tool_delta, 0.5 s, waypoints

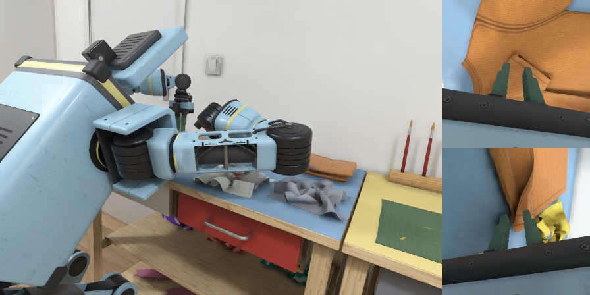R 41 250 950, 28 71 65, 28 -71 65, 23. L -170 214 1212, 1 100 0, 86 0 -52, 22. Base. Camera 1058, 2 23 97, 100 -9 0

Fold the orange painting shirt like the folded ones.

R500516515500500500500 L500500500 B500500500
